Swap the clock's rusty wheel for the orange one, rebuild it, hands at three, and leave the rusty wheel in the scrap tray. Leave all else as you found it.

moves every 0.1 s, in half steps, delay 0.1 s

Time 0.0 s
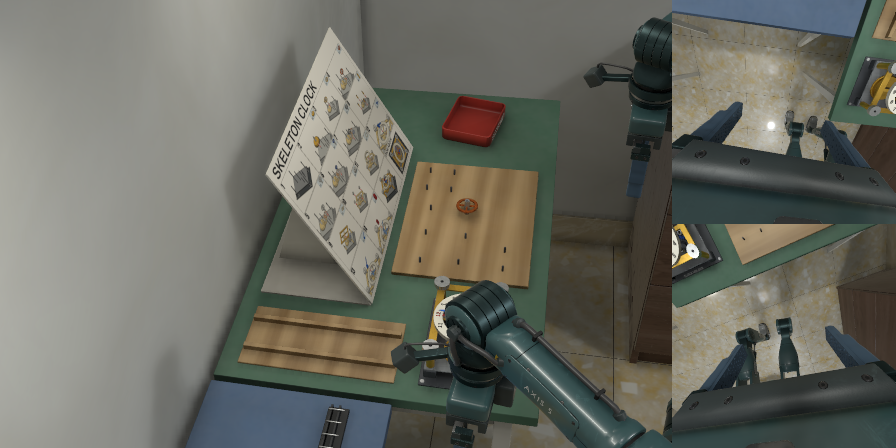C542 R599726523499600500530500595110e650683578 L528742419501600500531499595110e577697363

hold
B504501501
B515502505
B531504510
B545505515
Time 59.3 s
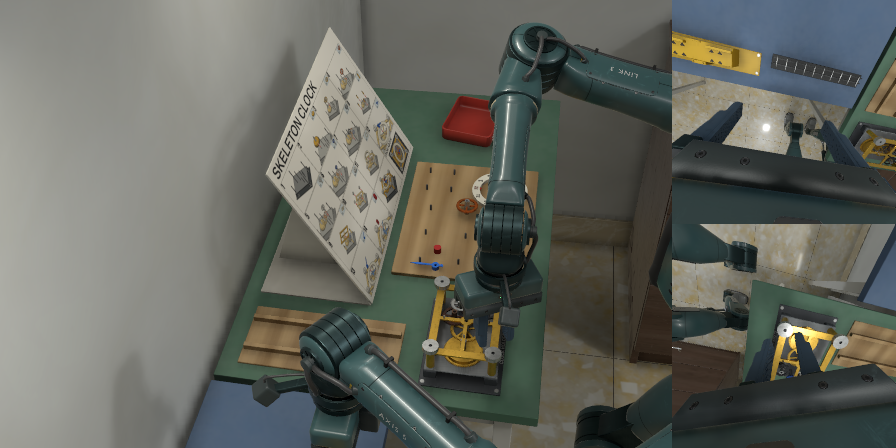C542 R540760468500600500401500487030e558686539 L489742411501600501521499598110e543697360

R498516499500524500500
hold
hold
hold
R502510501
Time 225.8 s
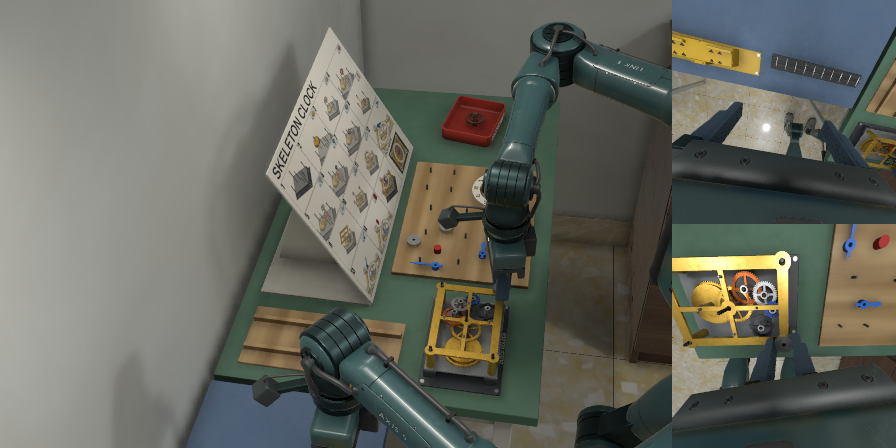C542 R547766500500600500521500598022e574704570 L489742411501600501521499598110e543697360

R500500500502622501500e498498499
R500500500502624501500
R500500500500624500500
R500500500500622500500
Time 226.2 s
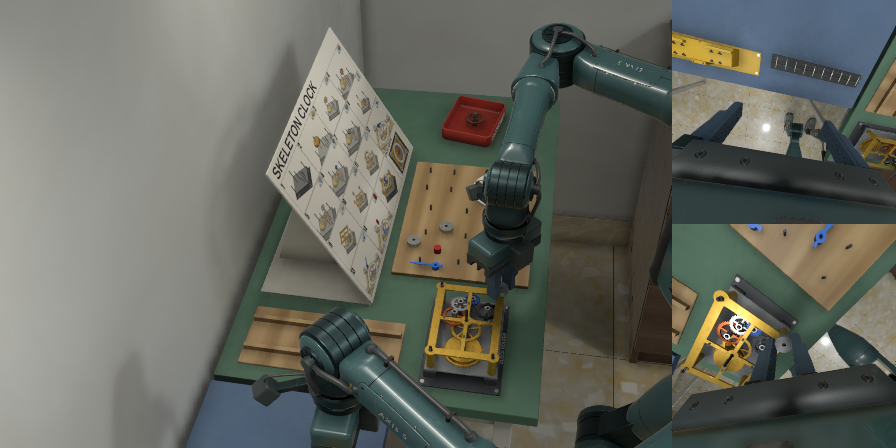C542 R547766500500600500590500544022e574705570 L489742411501600501521499598110e543697360

R500500500500622500500e500500500
R500500500502622501500
R500500500502622501500
R500500500500622500500
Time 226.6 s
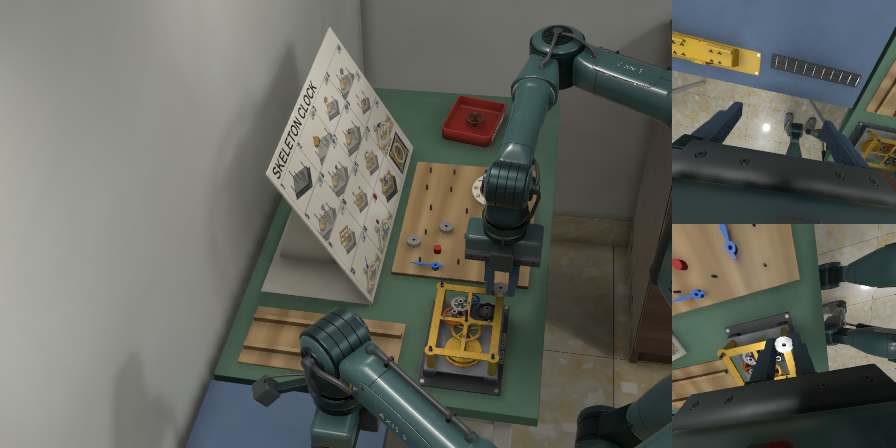C542 R547766500500600500595500468022e574705570 L489742411501600501521499598110e543697360

R500500500500622500500
R500500500502622501500e500502500
R500500500502622501500
R500500500502622501500
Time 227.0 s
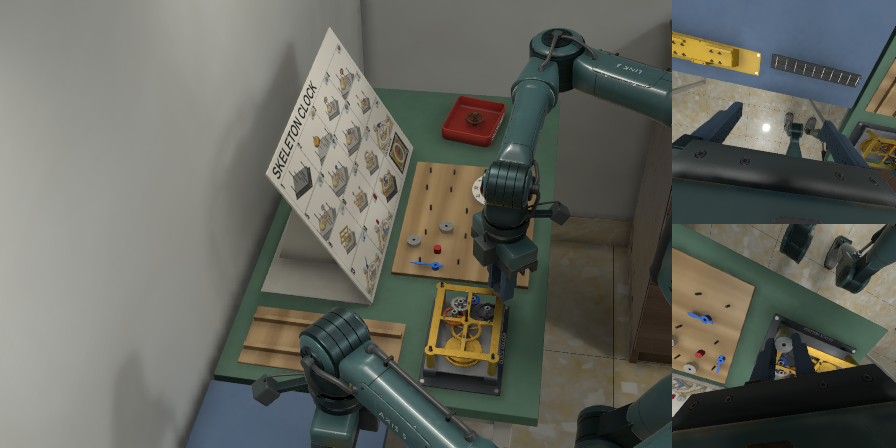C542 R547766500500600500534500406022e575706570 L489742411501600501521499598110e543697360

R500500500502622501500e501502503
R500500500502622501500
R500500500502622501500
R500500500500618500500
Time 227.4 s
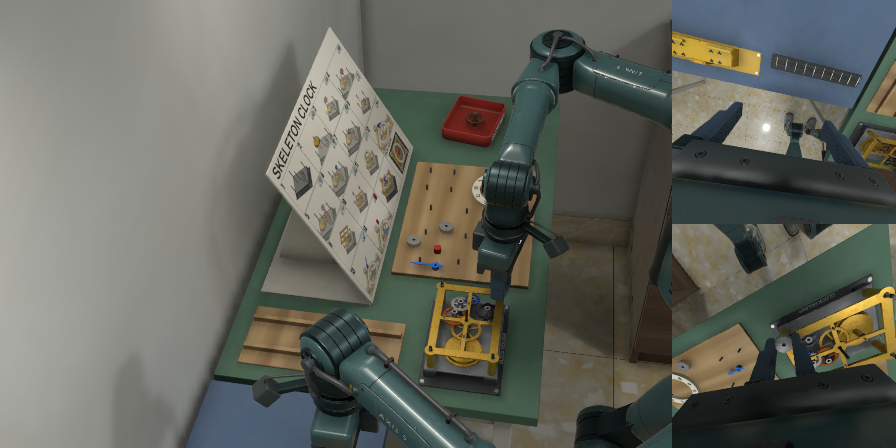C542 R547766500500600500448500415022e575707570 L489742411501600501521499598110e543697360

R500500500500590500500
R500500500500560500500
R500500500500544500500e500496500
R500500500500540500500
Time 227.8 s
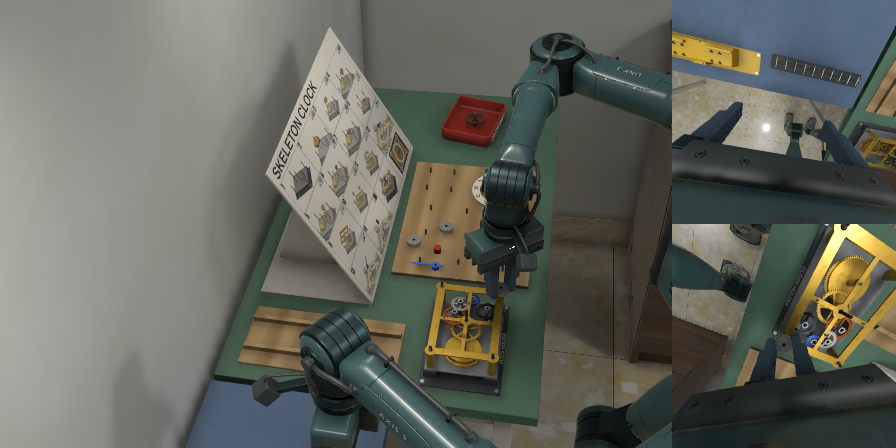C542 R547766500500600499408500462022e575708570 L489742411501600501521499598110e543697360

R500500500500540500500
R500500500500538500500
R500500500501524498500
R500500500501510498500
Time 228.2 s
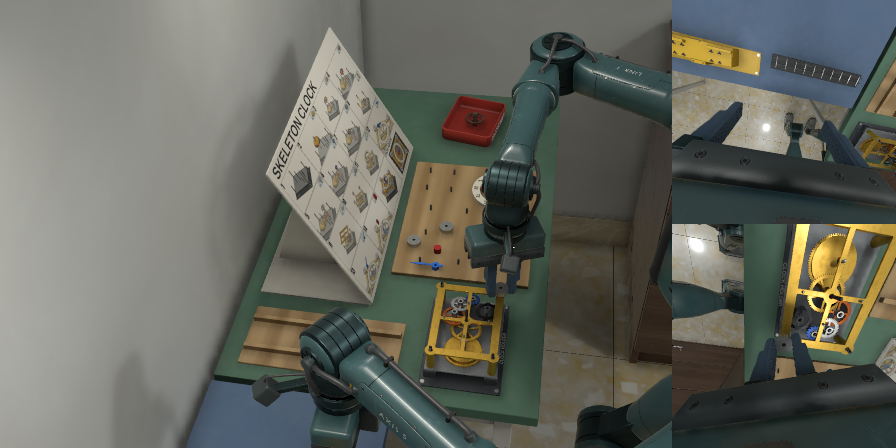C542 R547766500500600499401500484022e575708571 L489742411501600501521499598110e543697360

hold
R500500500500502500500
hold
R500500500500502500510
R500500500500500500507
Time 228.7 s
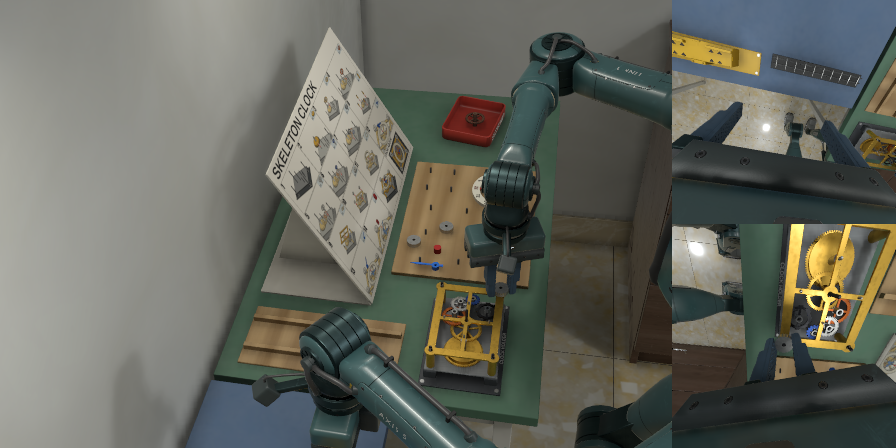C542 R547766500500600500401500486026e575708570 L489742411501600501521499598110e543697360

hold
hold
R500498500
R500482500
R498468503500496500500
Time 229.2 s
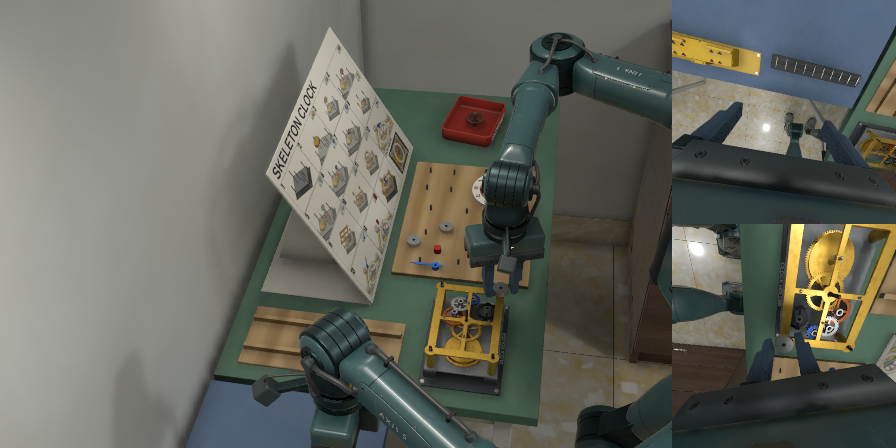C542 R547765500500600500401500486029e575708570 L489742411501600501521499598110e543697360

R487464518500472500500
R476472535500444500500
R467486545500420500500
R461502551500406500500
